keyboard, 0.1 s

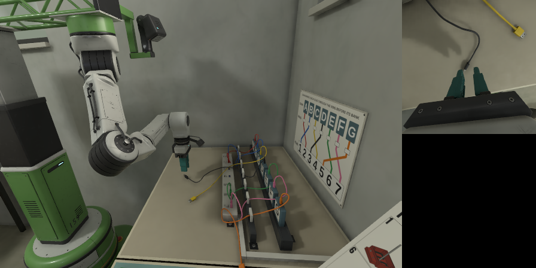R -102 446 746, 0 100 0, -18 0 -98, 23. Base. Camera 514, -2 36 93, 100 6 0

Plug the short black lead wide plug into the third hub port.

> d1 f1 s1 i1 e3 j2
